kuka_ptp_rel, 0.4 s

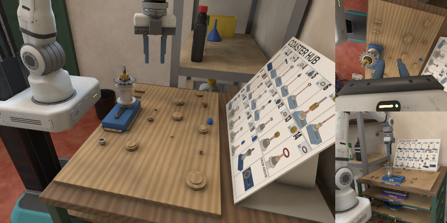R joints 10 7 108 0 66 66, 491 -74 1052, 0 0 -100, 97 24 0, 35. Torso joints 431. Camera 618 -668 1241, -11 84 -52, 99 16 4

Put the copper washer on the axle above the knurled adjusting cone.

PTP_REL {A1 -3.23, A2 8.55, A3 -6.56, A4 0.12, A5 -1.78, A6 -13.09}
